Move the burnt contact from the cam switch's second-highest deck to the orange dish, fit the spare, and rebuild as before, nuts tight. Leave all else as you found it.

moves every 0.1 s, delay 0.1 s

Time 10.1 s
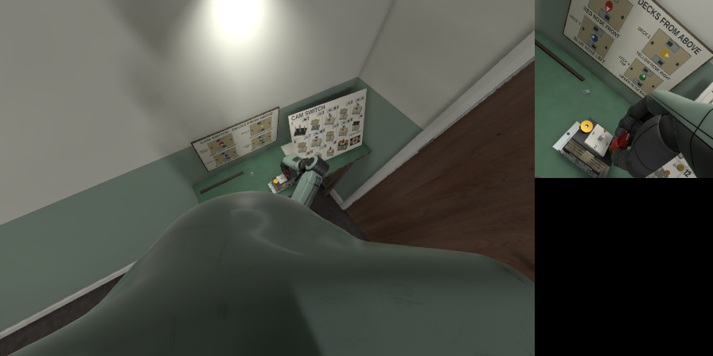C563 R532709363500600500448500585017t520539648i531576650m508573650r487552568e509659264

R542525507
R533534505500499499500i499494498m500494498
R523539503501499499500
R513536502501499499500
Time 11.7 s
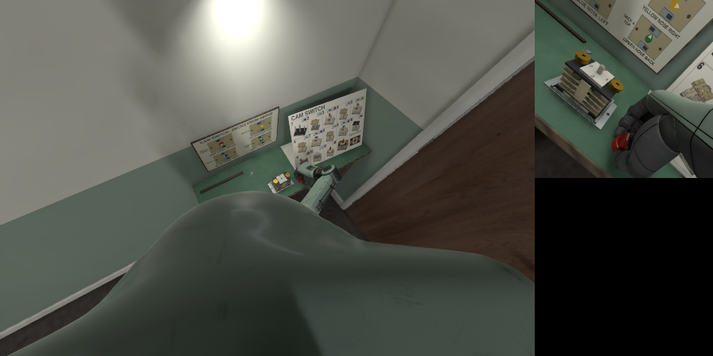C563 R551734365500600500444500583020t519537648i532577650m508575650r487552568e522653277

Rt500495500i500505500m500506500r500500501
R500499500t500491501i499511500m500512500r500498505
R500493500500501500500t500490501i499511500m500511500r500499506
R500485500i499505500m500506499r500499506
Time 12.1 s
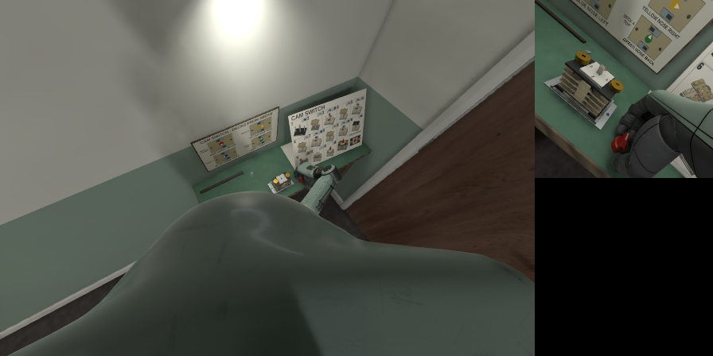C563 R551734365500600500444500583035t519530648i531585650m508584650r487551571e522653277

R500476500m500501500r500499506
R500470500t501498500r500498505
R499474500r500498504
R499482500
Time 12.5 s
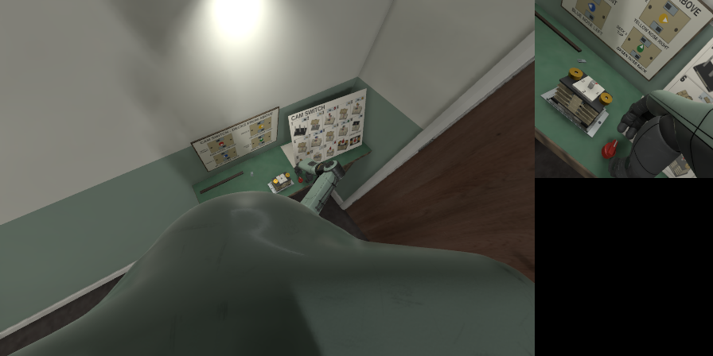C563 R551722366500600500445500583043t519525649i530588650m508588650r487549578e521654275

R500491500
hold
hold
hold
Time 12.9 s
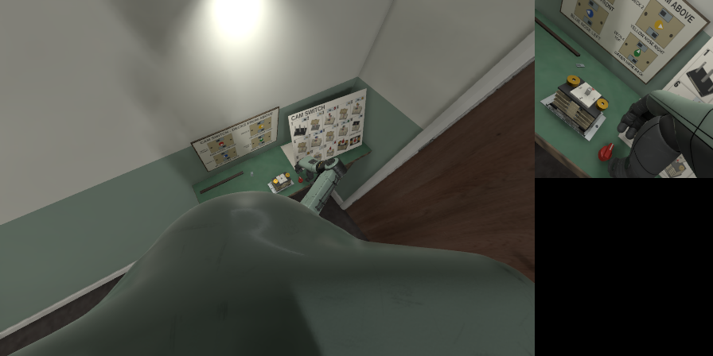C563 R551719365500600500445500583044t520525649i530588650m508587650r487548579e520655275

hold
Rt499496501i499505502m499495497
Rt499485502i496518503m498480485
Rt500472501i494528501m499468464
Rt500469498i493529497m501472454
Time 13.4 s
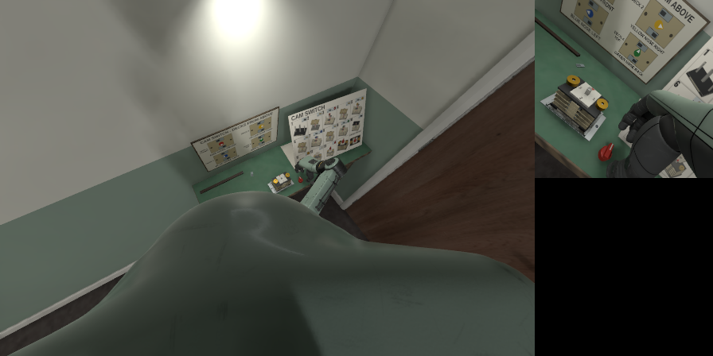C563 R551719365500600500445500583053t519515651i528601653m506572639r487548579e520654275

Rt501478496i493518495m502486462
hold
Rm500499492
Rm500501495
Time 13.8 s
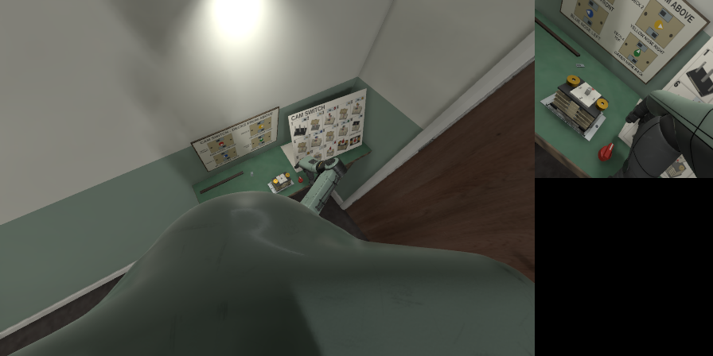C563 R551719365500600500445500583079t520488647i520620650m508551594r487548579e520654275

Rt500499500
R499500500t500507502i499500500
R495499499500504500500t500511502i500496500
R490498497500510500500t500514501i500493500
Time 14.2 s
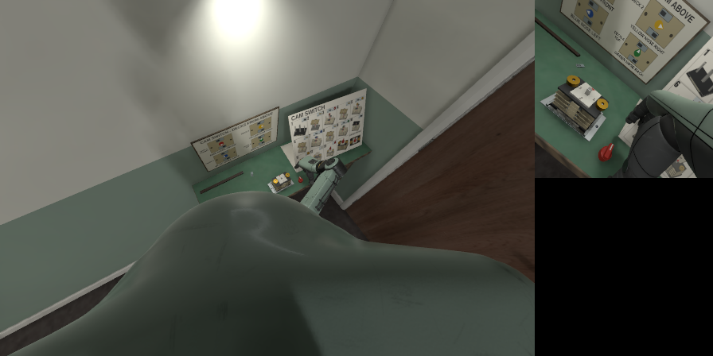C563 R550719365500600500445500584076t520491648i519619650m508552590r487548579e520655275

R483496495501516500500t500512500i500491500
R476495493501522500500t500510500i500491500
R474494491501525500500t500509500i500490500
R473494492501525500500t500509496i500490496
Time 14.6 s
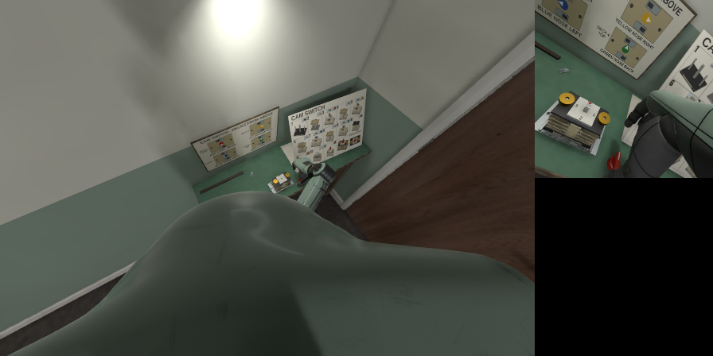C563 R542717363500600500471500596055t520506649i520607650m508552590r487548579e511659265

R474494493501524500500t500510488i500490490
R476495493501523500500t501510484i501491485
R477496493501521500500t501506487i502492484
R478496494500520500500t501506490i502492490
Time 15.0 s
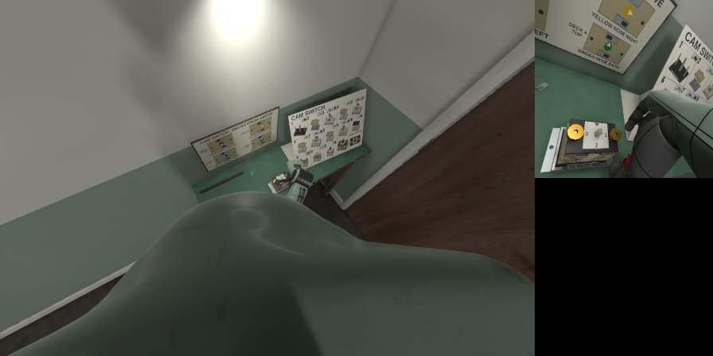C563 R531715360500600501508499600034t521520635i521593637m508552590r487548579e501661251

R479496494500520500500t501507495i502491496
R479496495501520500500t501509498i501494500
R479496494501520501500t501508499i501495500
R480495495500519501500t500496501i500499500m500500499
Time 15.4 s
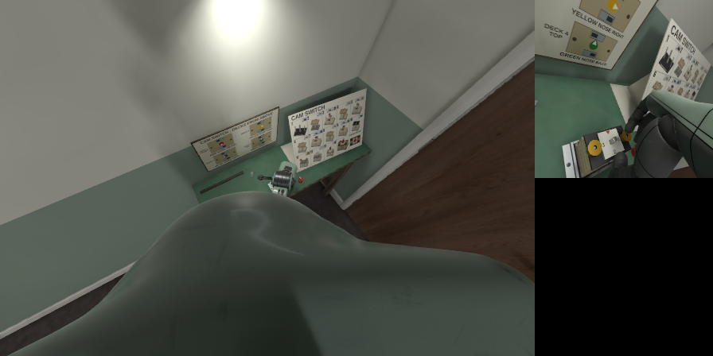C563 R522713357501600502538497592020t522529629i523583631m508552590r487548579e498661243

R484497495500516500500t500499499i500495499m500500497r500500498
R488497497500511500500t500499500i500498500m500500499r500500501
R494499499500506500500t500504499m500500501r500500501
Rt500503500
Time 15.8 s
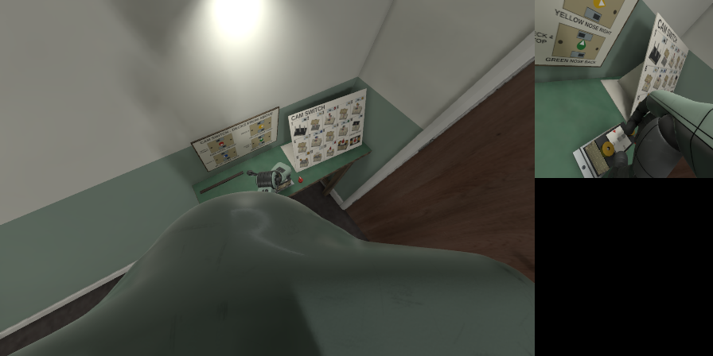C563 R515711356502600503557497582018t522529629i523579630m508552588r487548579e498661241

Rt500503499i500497499m500500499r500500499
R500500500t500501500i500501500m499500500r500501500
R499501500t500501500i500501500m500500501r500501500
R498507501m500500501r500500501
R497514501
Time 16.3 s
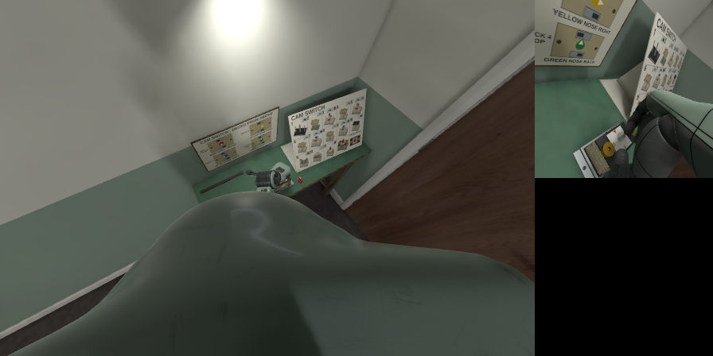C563 R515711356502600502558497582015t522532628i523580630m508552589r487549580e498661241

R497517501
R498518501
R499515501
R499511500
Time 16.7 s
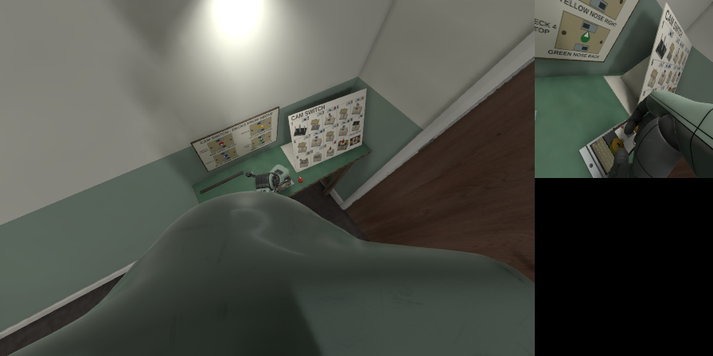C563 R514719356502600502558497582015t522532628i523580630m508552590r487548580e498661241

R499506500
hold
hold
hold
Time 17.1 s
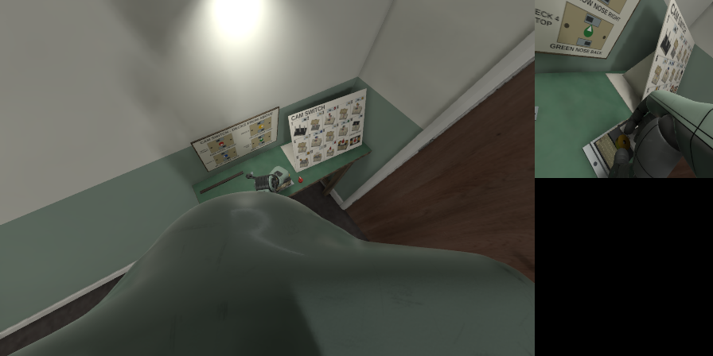C563 R514722356502600502557497582015t522532628i523580630m508552590r487548580e498661241

R500500500500499500500t500503500i500497500
Rt500505500i500495500
hold
R500500500500498500500i501495500
R501500500500491500500t500497500i501495500
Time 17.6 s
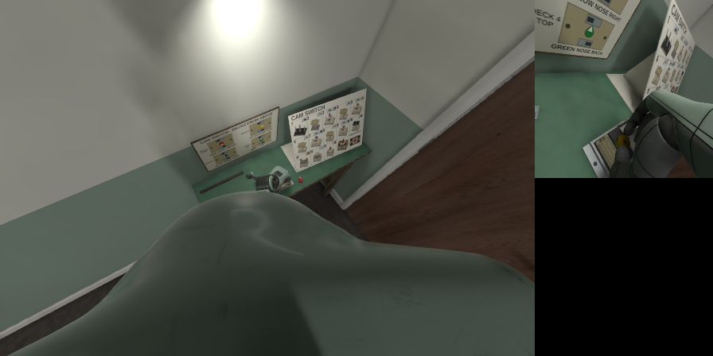C563 R514722356502600502557497582009t522536628i523576630m508552590r487548580e498661241

R501500500500484500500t500497500i500499500
R500500500500480500500t500503499i500496498m500500498r500500498
R500500500500478500500t501509497i502492496m500499496r500500496
R500500500500477500500t501512495i502489494
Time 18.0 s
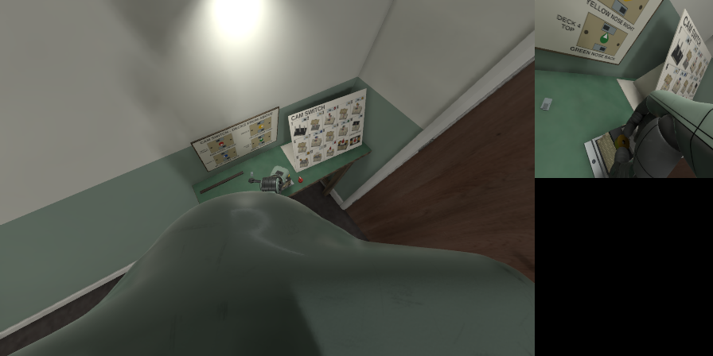C563 R514722357501600502538497593009t522535628i524574631m508552589r487548580e498661240

R500500500500478500500t501508497i502492496m500500496r500500496
R500500500500478500500i501491496m500500496r500500497
R500500500500477500500m500500496r500500497
R500501500500477500500m500500496r500500497
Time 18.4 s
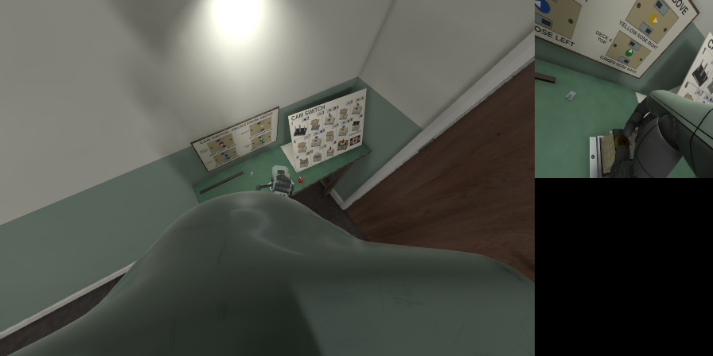C563 R514721357500600503504497600007t523537628i524574630m508552584r487549575e497661241

R500501500500475500500
R500501500500473500500t500508497i502490496m500501498r500501498
R500501500499471500500
R500501500499468500500
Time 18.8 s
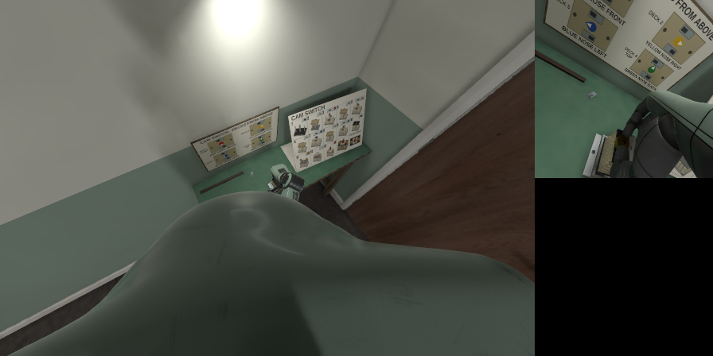C563 R514721357499600503466497594007t523537628i524574630m508552580r487549572e499661248

R500501500499466500500t501505498i501493497r500501499
R500502500499464500500t501502499i501496498m500500501r500501501
R500502500499462500500m500500503r500500502
R500502500499461500500
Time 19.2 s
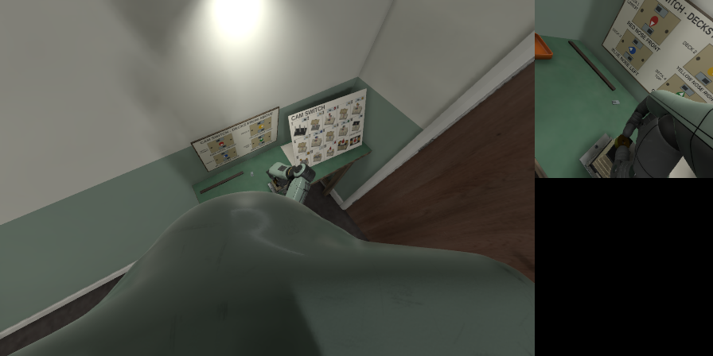C563 R513721357498600502423497564008t522536628i524574630m508553580r487550571e506660262

R499501500499464500500i500495499m500500503r500499502
R500501499499470500500r500499502
R500501499499477500500
R500502499499488499500m500500501
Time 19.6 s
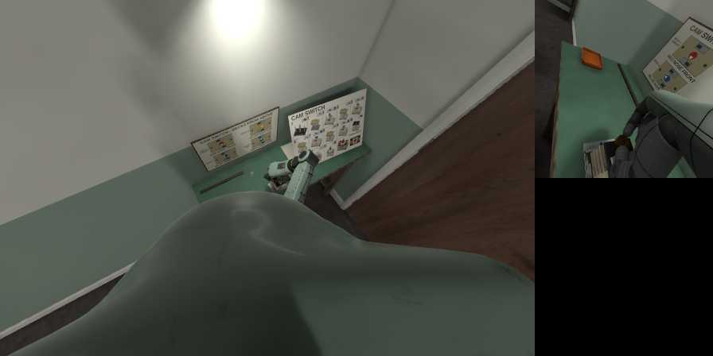C563 R513721357497600501401497515008t523536628i524574631m508552583r487549574e512655279

hold
hold
R500500500500500500500
hold
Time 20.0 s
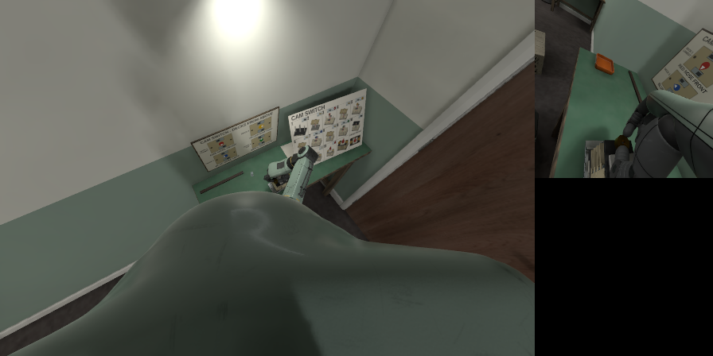C563 R513721357497600500400497504008t523536628i524574631m508552584r487549574e513653282

hold
hold
R500500500500500500500
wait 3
R501501500500501500500i501497499
R501502500500503499500t500501499i500499499
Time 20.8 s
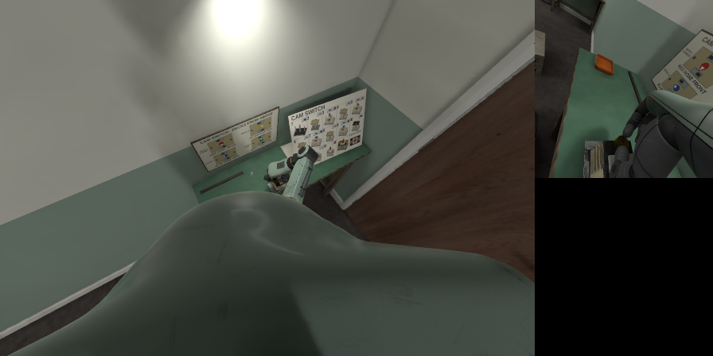C563 R513721357497600501400497504008t523536629i524574631m508552584r487549574e513653282

R501502499500509499500t500499500i499500500
R502502499500517500500i500501500
R502502499500527500500t500498500
R502501500500535500500t500498500i500501500
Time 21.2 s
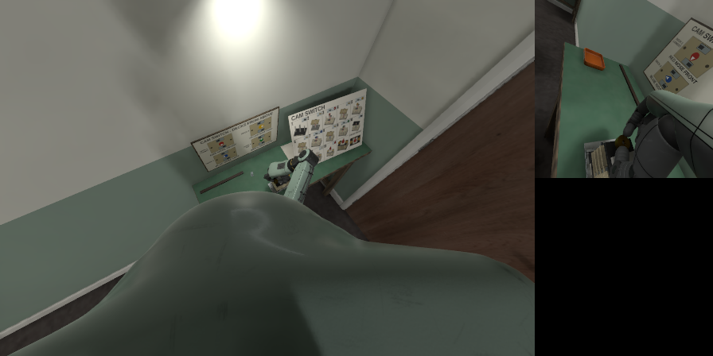C563 R513721357498600501403497524009t522535628i524575630m508552584r487549574e512655278

R501500499500538500500t500497500i499502500
R501500499501539500500i499503500
R501500499501539500500t500499500i499503500
R500500499501537500500t500501500
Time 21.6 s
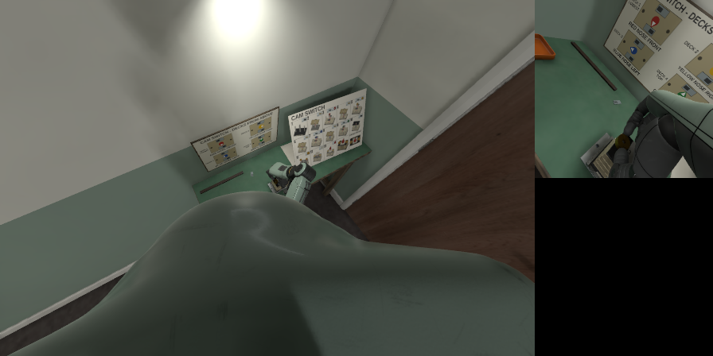C563 R514722357498600501432498573014t522532628i523578631m508552584r487549574e505660261

R500499500501533499500i500502500m500500501r500500501
R500499499501530499500i500501500m500500503r500500503
R500500499501529500500m500500504r500500504
R500500499501526500500m500500504
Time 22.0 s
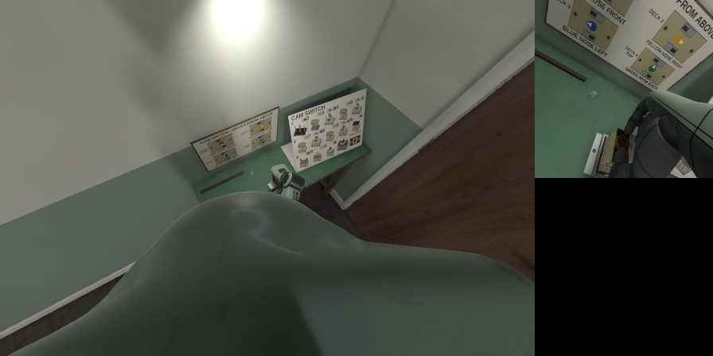C563 R514722357499600502476498597014t522533628i523580631m508552586r487549576e499661248

R499499500501524499500i500499500r500500502
R499499500501523499500
R500500500501523500500
R500500500500523500500r500500501
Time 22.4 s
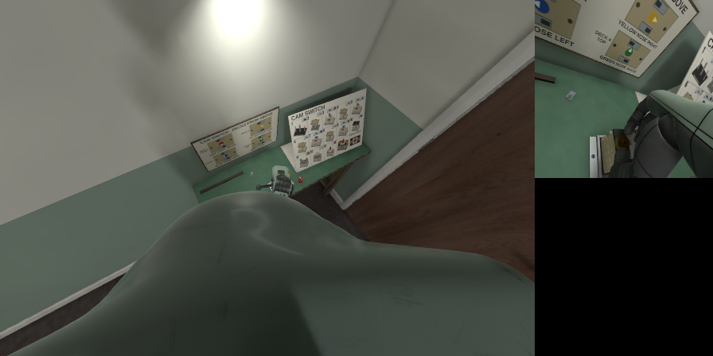C563 R514721356500600502513498599013t522533628i523579631m508552589r487549579e497661241

R499500499500522500500
R499500499500522499500
R499500500500523499500
R500499500500519500500
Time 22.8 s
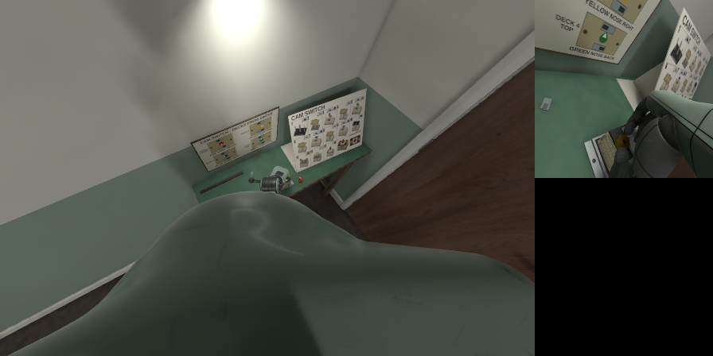C563 R514721356501600502547497588013t522533628i523579631m508552589r487549580e498661240

hold
hold
R500500500500500500500
hold
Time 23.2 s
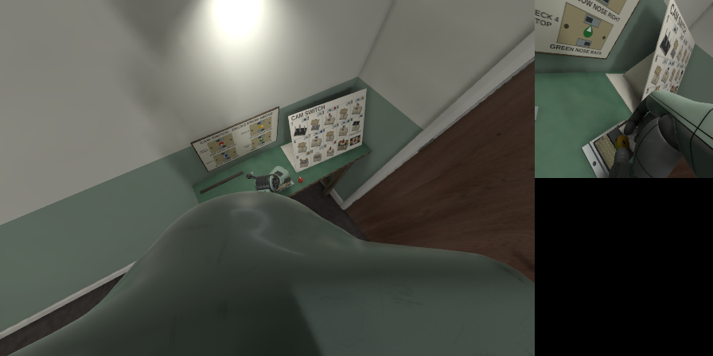C563 R514721356501600502557497582013t522533628i523579631m508552589r487549580e498661241

hold
R499501500t500503500i501496500
R500501500500499500500t500505500i501495500
Ri501495500
R500500500500498500500t500498500i500495500
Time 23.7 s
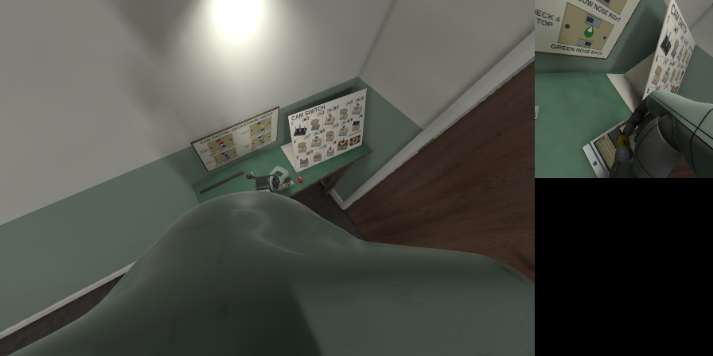C563 R514722356501600502557497582009t522536629i524575631m508552589r487549580e498661241

R500500500500491500500t500499499i500499499
R501500500500484500500t500502499i500497498m500500498r500500498
R500500500500480500500t500503499m500500496r500500496
R500500500500478500500i500497499
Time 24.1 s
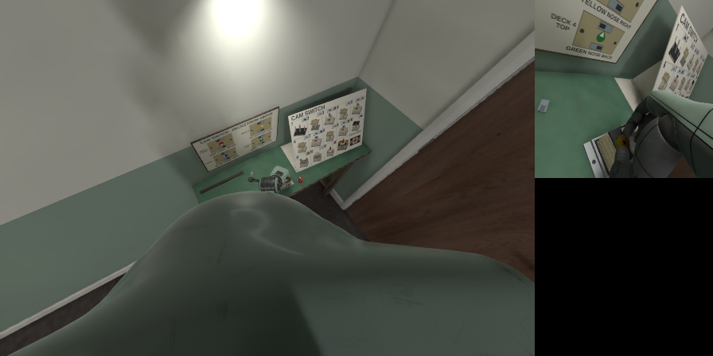C563 R514721356501600502541498591008t522536628i524574630m508552588r487549579e498661240

R500500500500478500500t500503499i501496499m500500496r500500496
R500500501500477500500m500500497
R500500501500477500500i501495498m500500497r500501497
R500501500500477500500t500504499i501495498m500500497r500501497
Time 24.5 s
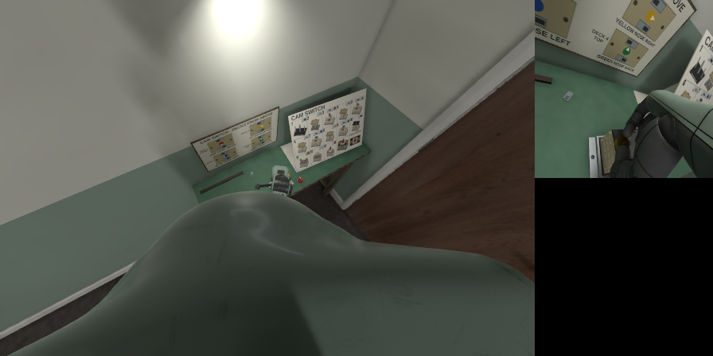C563 R514721357500600502507498600007t522537628i524574631m508552583r487549574e497661240

R500501500500476500500t500505499i501494498m500500497
R500501500500474500500t500505498m500501497r500501497
R500501500500473500500t500506498i501493497m500501497
R500501500500471500500
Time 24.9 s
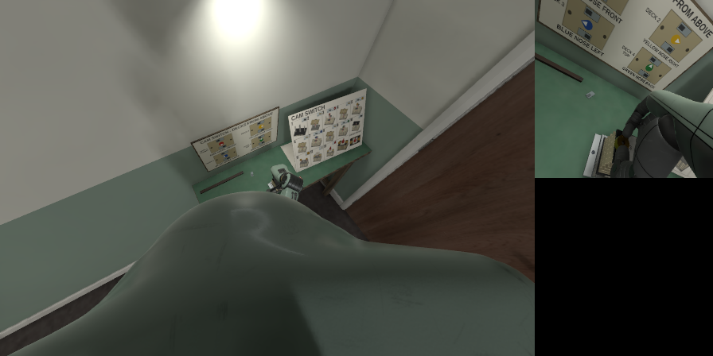C563 R514721357499600503469497595007t522537628i524574631m508553579r487550570e499661246

R500502500499468500500m500501498r500501498
R500502500499465500500
R500502500499463500500
R500502500499462500500
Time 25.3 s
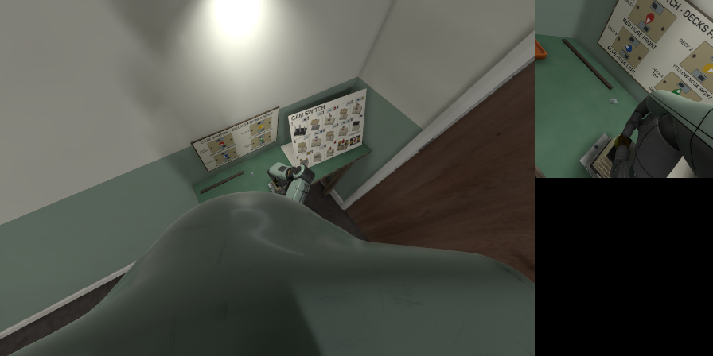C563 R514721357498600503427497568008t522537628i524574631m508554577r487551568e504660259

R500502500499462500500
R500502500499464500500
R500502500499470500500
R500502500499479499500
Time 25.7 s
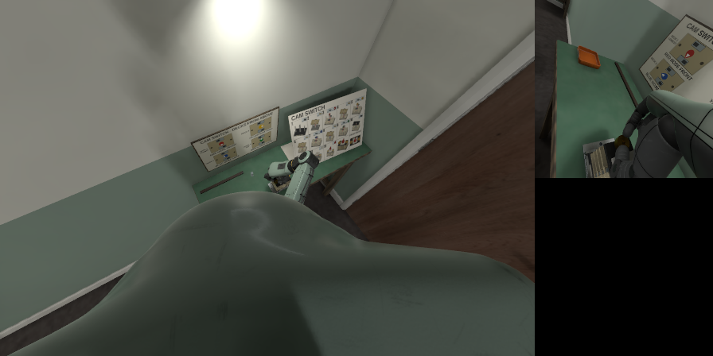C563 R513721357497600501402497519008t522537628i524574631m508554577r487552568e512656276

R501501500499490499500
hold
hold
R501502500t500504499i500495498m500500499
R501502500499502500500t500501500i500499500m500500499
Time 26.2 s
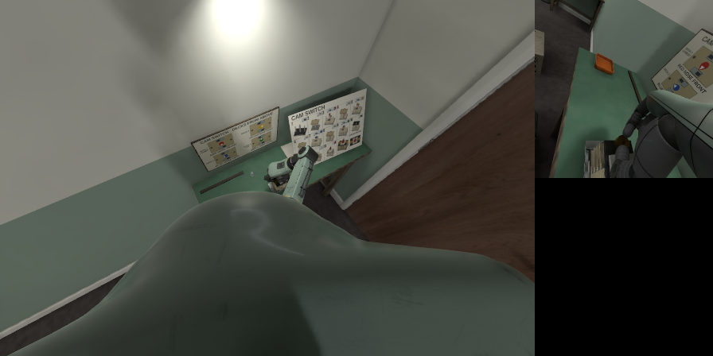C563 R513721357497600501400497505008t522537628i524574631m508554577r487552568e513653282

R501502500499509500500t500499500i500501500m500500501
R501502500500518499500m500500501
R502502499500527499500t500498500i500501500
R502501499500535499500t500498500i500502500
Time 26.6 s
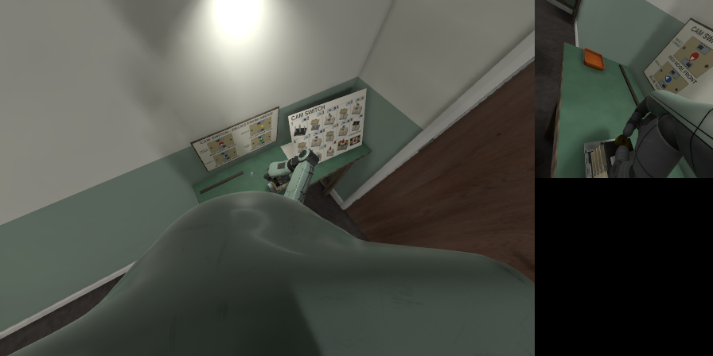C563 R513721357497600501403497524009t522536628i524575631m508554577r487552568e512655278

R501500499500539499500t500496500i499504500
R501501499500539500500
R501501499501539500500t501499500i500502500r500500501
R501500499501538499500t500501500i500501500m500499506r500498505
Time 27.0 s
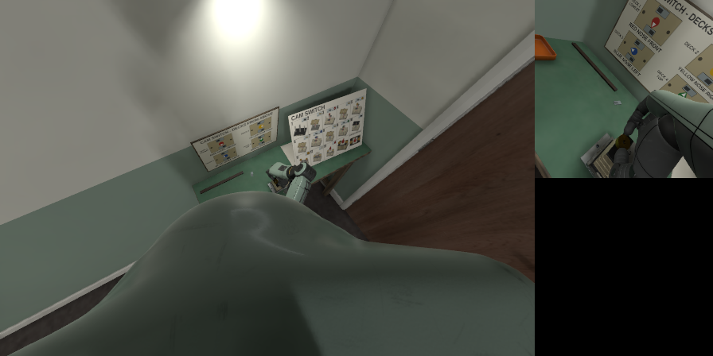C563 R514722357498600501432498573015t522533628i523579631m508554577r487552568e506660262

R500500499501534499500m500500507r500499506
R500500499501531499500m500500507r500499507
R500500500501529499500m500499506r500499506
R500499500501526500500m500499505r500498505
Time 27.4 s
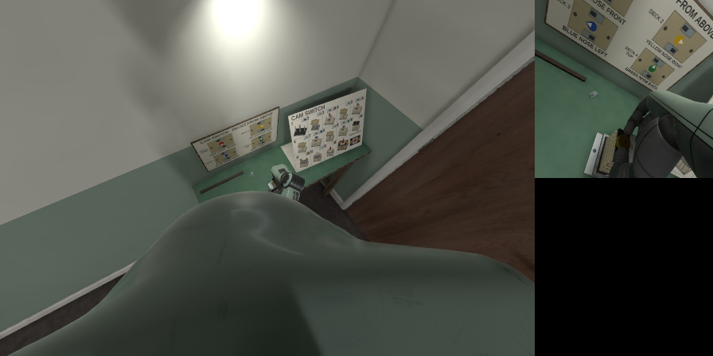C563 R514722357499600502476498597014t522534628i523580631m508554585r487550575e499661247

R500499500501524500500r500499503
R500500500501523499500m500500502
R500500499500523499500
R500499499500523499500
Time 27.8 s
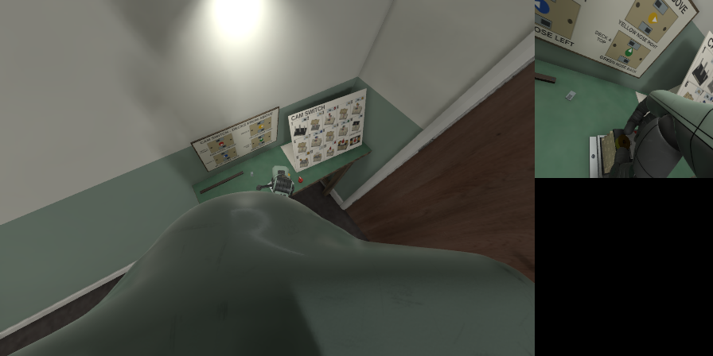C563 R514722356500600502513498599013t522534628i523580631m508553589r487549579e497661241

R499499500500522499500
R499500500500522500500
R500500500500523500500
R500500500501518499500
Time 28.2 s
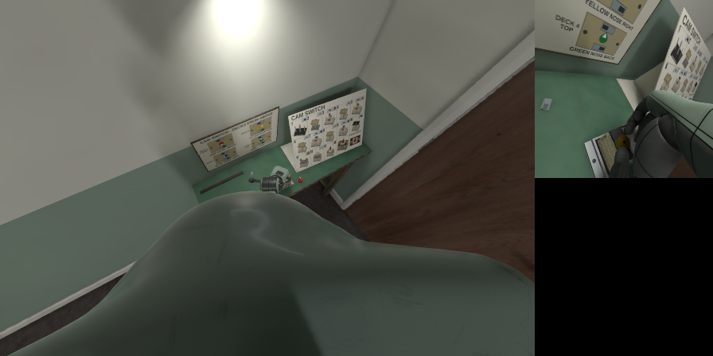C563 R514722356501600502546498589013t522534628i523580631m508553590r487549579e498661240

R500500500500509499500
R500500500
hold
hold
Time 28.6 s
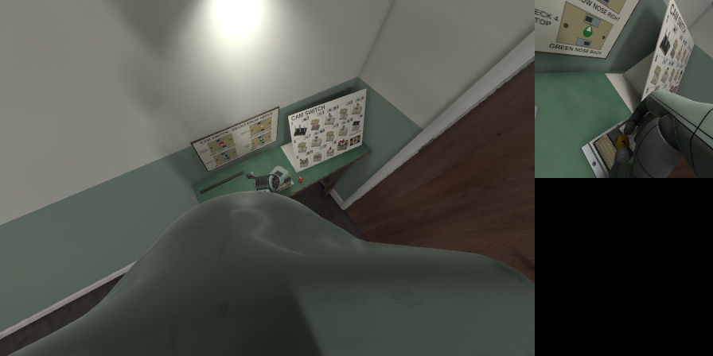C563 R514721356502600502557497582013t522534628i523580631m508553590r487549579e498661241

Rt500503501i500496500
R499500500500499501500t500504501i501495500
Rt500504500i501495500
R500500500500498500500t500498500i501494500
R501501500500491499500t500499499i500498499
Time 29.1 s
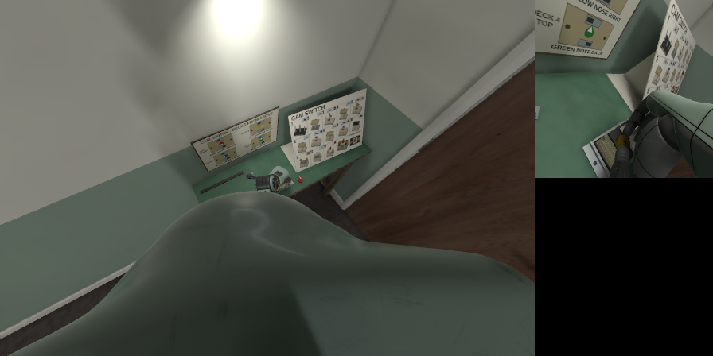C563 R514721356501600502556498583009t522536629i524576631m508553590r487549579e498661241

R501501500500484500500t500502498i500497497m500500497r500500498
R500500500500480500500i500498498m500499496r500500496
R500500500501478500500t501504499i501496499
R500500500501477500500m500500496r500500497
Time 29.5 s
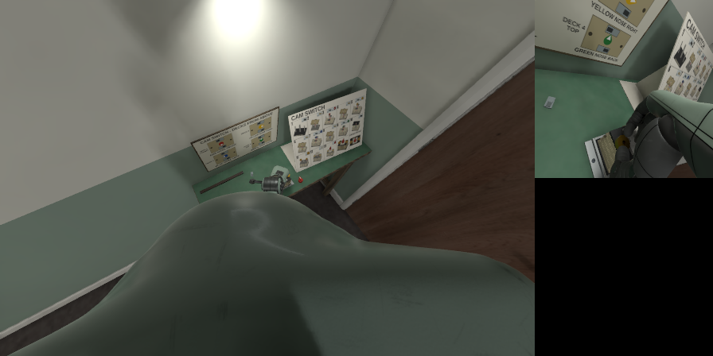C563 R514721356501600502533497594008t522536628i524574630m508552586r487549577e498661240

R500501500500477500500t500503500r500501497
R500501500500477500500m500501497
R500501500500477500500i500496498m500500498r500501498
R500501501499476500500m500500498
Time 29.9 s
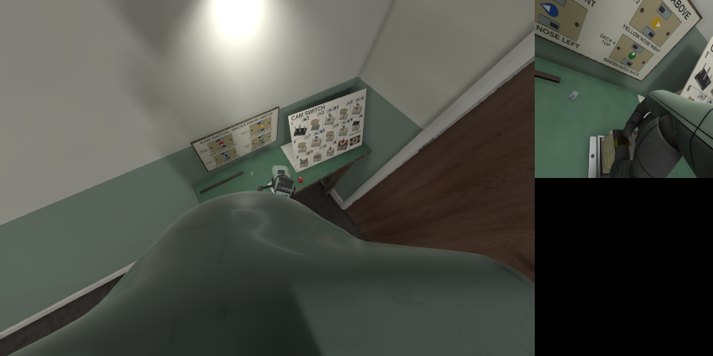C563 R514721357500600503498497600007t523537628i524574631m508553582r487550573e497661241

R500502500499475500500r500500499
R500502500500474500500
R500502500500471500500
R500502501499467500500
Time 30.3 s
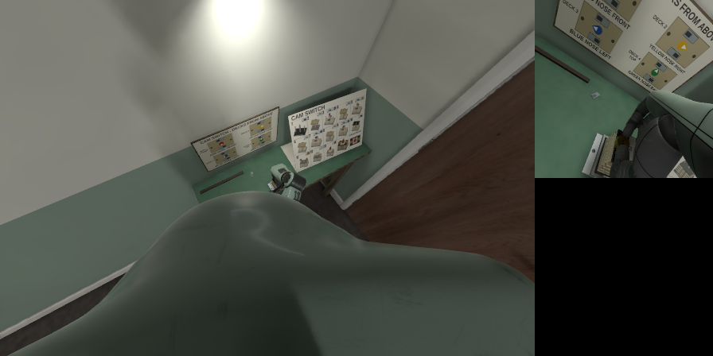C563 R514721357499600503460497591007t523537628i524574631m508553581r487550572e499661248

R500502501499465500500t500503499i501495498m500501498r500501498
R500502500499463500500
R499502500499462500500
R499502500499462500500
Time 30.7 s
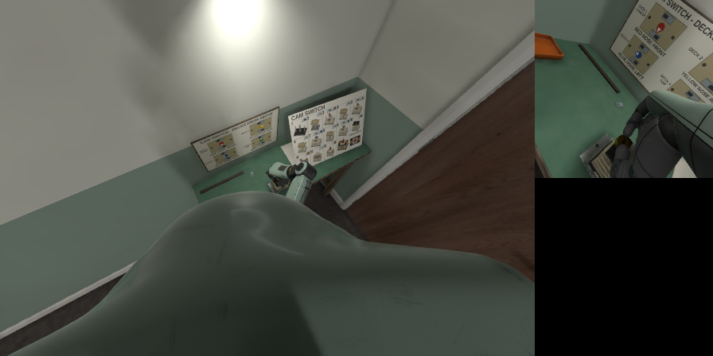C563 R514721357498600503418497556008t523537628i524574631m508554579r487551570e506660263

R500502500499464500500t499504499i501494497m500500498r500500499
R500502500498470500500t499505499i501493497r500501498
R500502500498479500500
R500502500499489500500
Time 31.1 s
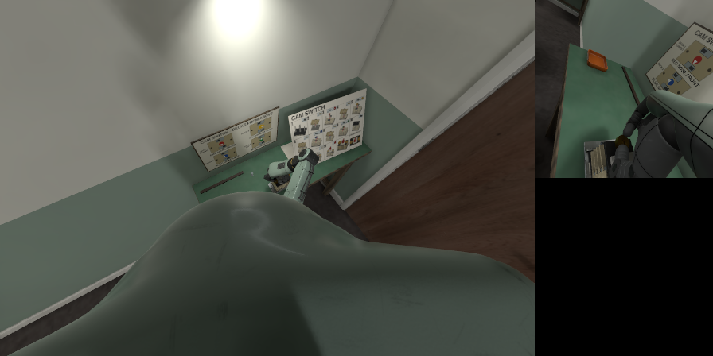C563 R513721357497600501401497510008t523537628i524574630m508554577r487551569e513655279

Rm500500499r500500499
R501502500499500499500
hold
hold
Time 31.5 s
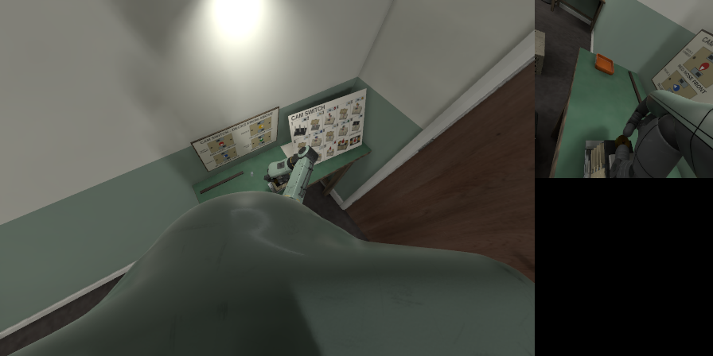C563 R513721357497600501400497504007t523538628i524574631m508554577r487551568e513653282

R500500500500500500500
hold
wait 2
R501501500t500503499i501494498
R501502500499502499500t500501499i500498499
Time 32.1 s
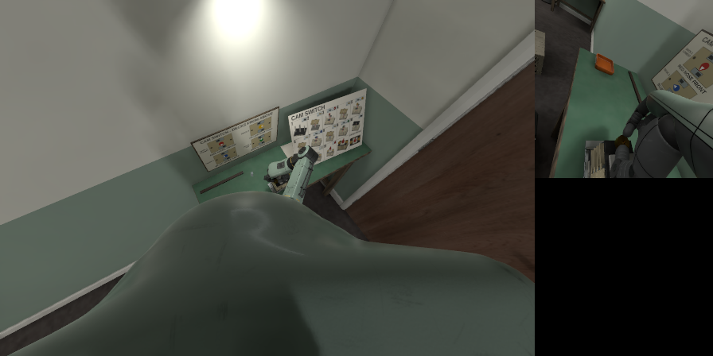C563 R513721357497600501400497504007t523537628i524574631m508554576r487551568e513653282

R501502500499509499500t500499500i500501500
R501502500500518500500
R501502499500528500500t500499500i500501500
R501501499500535500500t500498500i500501500
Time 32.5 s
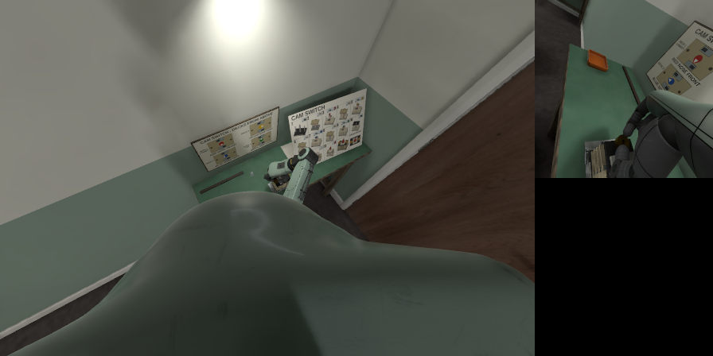C563 R513721357498600500402498519009t523537628i524575631m508554576r487551568e512655278

R501501499501538500500t500496501i499503500
R501501499501539500500t500496500i499503500
R501500499501538500500t500498500
R500500498501537500500t500501500i500502500m500499505r500498505
